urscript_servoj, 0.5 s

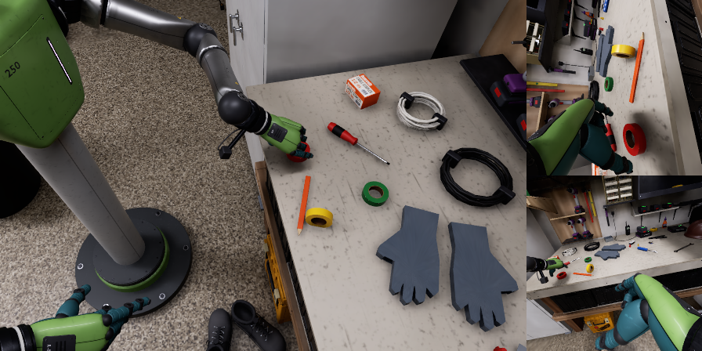R joints 17 58 17 101 98 -84 23, 480 -379 223, -6 70 -71, 100 9 0, 62, tips 15 -6 124, 15 99 126, 6 44 74, -10 40 66, -22 39 60. L joints 62 22 -65 87 15 -86 21, 673 135 66, 21 56 -80, -94 34 0, 60, tips 15 4 125, 15 -98 126, 6 -43 74, -10 -40 66, -22 -39 60. Camera 763 -487 864, -15 53 -83, 96 28 1
servoj([0.2940, 1.0177, 0.2923, 1.7713, 1.7095, -1.4609, 0.4054]) # right
rq_move(90) # right
set_thumb([0.015, -0.006, 0.124]) # right
set_index([0.015, 0.099, 0.126]) # right
set_middle([0.006, 0.044, 0.074]) # right
set_ring([-0.010, 0.040, 0.066]) # right
set_little([-0.022, 0.039, 0.060]) # right
servoj([1.0831, 0.3775, -1.1393, 1.5223, 0.2551, -1.5063, 0.3741]) # left
rq_move(96) # left
set_thumb([0.015, 0.004, 0.125]) # left
set_index([0.015, -0.098, 0.126]) # left
set_middle([0.006, -0.043, 0.074]) # left
set_ring([-0.010, -0.040, 0.066]) # left
set_little([-0.022, -0.039, 0.060]) # left

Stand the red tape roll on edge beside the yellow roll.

set_thumb([0.015, -0.006, 0.125]) # right
set_index([0.015, 0.100, 0.126]) # right
set_middle([0.006, 0.044, 0.075]) # right
set_little([-0.021, 0.039, 0.060]) # right
servoj([1.0314, 0.4139, -1.1686, 1.4792, 0.2270, -1.4008, 0.4015]) # left
rq_move(114) # left
set_thumb([0.015, 0.000, 0.125]) # left
set_index([0.015, -0.094, 0.126]) # left
set_ring([-0.010, -0.040, 0.065]) # left
set_little([-0.021, -0.039, 0.060]) # left
